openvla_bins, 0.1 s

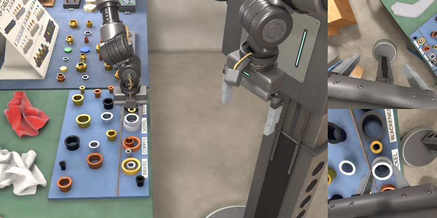R -112 27 1455, -2 75 67, 100 -2 6, 49. L 170 6 856, -2 76 65, -60 -53 60, 110. Camera 1020, 2 -76 -65

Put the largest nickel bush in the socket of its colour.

129 129 129 128 128 128 88 128 128 128 128 128 128 255
